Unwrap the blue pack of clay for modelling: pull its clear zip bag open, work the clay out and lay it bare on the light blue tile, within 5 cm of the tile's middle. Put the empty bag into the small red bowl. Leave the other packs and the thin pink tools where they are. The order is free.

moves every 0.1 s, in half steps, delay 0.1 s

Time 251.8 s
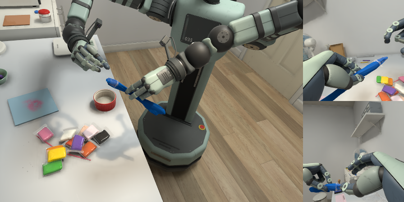C544 R474584364580530448467450420030t512519605i520561605m505561605r492534555e450561472 L497593350433574505542532584000t514467604i520453606m503456606r492464547e604538380

R503504500509500491500t500497500i500503500m500503500
R502508497516502484500t500493500i500506500m500506500
R502508497521502481500t500490500i500509500m500509500
R504508498521502481500
R503510500521500481500
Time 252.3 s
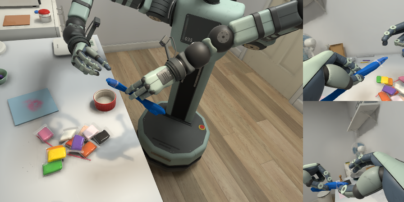C544 R474586363583526450460466415046t512510605i520569605m505569605r492534555e450561472 L497593350433574505542532584000t514467604i520453606m503456606r492464547e604538380

R503510500521500481500m500502500
R502508497521502481500
R504508498520502482500
R503504500513502489500
hold
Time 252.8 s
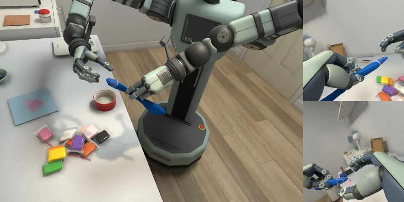C544 R474588362586520453455488411050t512508605i520570605m505571605r492534555e450560472 L497593350433574505542532585000t514467604i520453606m503456606r492464547e604538380

hold
R503500502512502494500
R503500502524506488500
R503498502531506485500
R503498502531506485500
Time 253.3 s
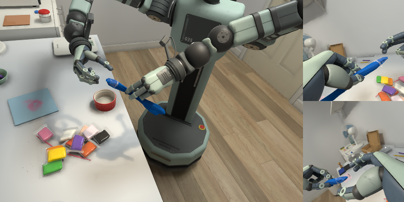C544 R474588362586520454452505412050t512508605i520570605m505571605r492534555e451557473 L497593350433574505543532584000t514467604i520453606m503456606r492464547e604538380

R503498502531508485500
R502498501531508485500
R502498501531506485500
R504498501531506485500
R504498501531508485500
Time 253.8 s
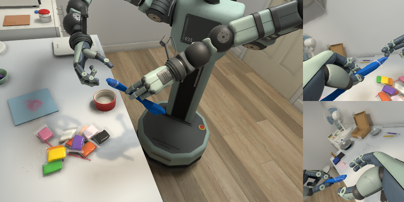C544 R474588362586520454450536421050t512508605i520570605m505571605r492534555e454551473 L497593350433574505542532585000t514467604i520453606m503456606r492464547e604538380

R502498501528508485500
R503500502528506485500
R503498502528506485500
R502498501519504491500
hold
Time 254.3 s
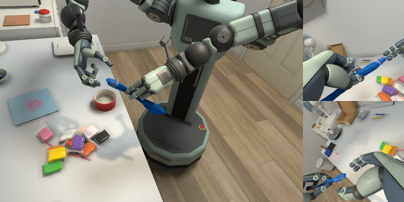C544 R474588362586520453452560436050t512508605i520570605m505571605r492534555e456547471 L497593350433574505542532585000t514467604i520453606m503456606r492464547e604538380

hold
R503498502
R506498499t500501500i500498500m500498500
R514500495t500505500i500495500m500495500
R523502489i500495500
R525502486i500495500m500495500
R525502486t500504500i500496500m500496500
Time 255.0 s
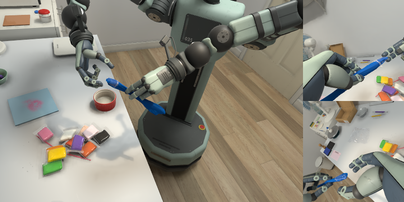C544 R477589361586520453452560436041t512512605i520566605m505566605r492534555e457546469 L497593350433574505543532584000t514467604i520453606m503456606r492464547e604538380

R524502488t500502500i500499500m500499500
R524502488t501506499i500497500m500498500r500500498
R516500492t500502500i500499500r500500501
Rt500503500i500498500m500498500r499500500
Rt500499500i500501500m500500501r500500501
